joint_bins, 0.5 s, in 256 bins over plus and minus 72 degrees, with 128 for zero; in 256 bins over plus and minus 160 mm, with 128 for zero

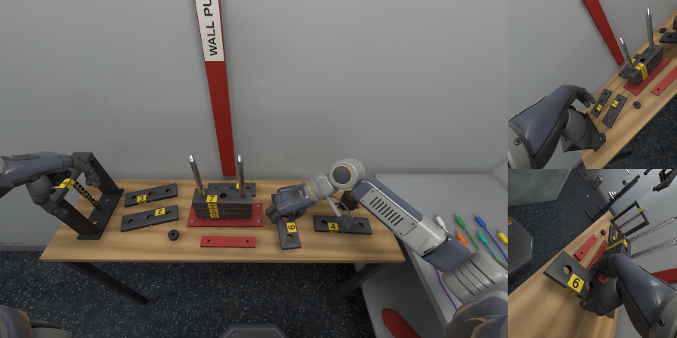R joints 51 53 -85 94 83 -70 -65, 442 -94 841, 15 4 -99, -12 99 3, 49, tips 15 14 125, 24 78 125, 6 78 125, -10 41 58, -21 40 53. L joints 107 100 -77 116 107 -60 -4, 372 366 1052, 0 0 -100, -97 26 0, 63, tips 15 -7 124, 24 -85 126, 6 -85 126, -10 -41 66, -21 -39 59. Torso joints 561. Base. Head 0 48. Camera 113 0 1421, 67 0 -74, 0 -100 0

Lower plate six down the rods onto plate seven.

122 137 137 157 104 128 199 90 127 128 128 128 128 128 128 128 128 128 129 127 128 129 127 128 128 128 128 128 128 128 167 128 128 128 128 128 128 128 128 128 128 128 128 128 128 128 129 128 128 128 128 128
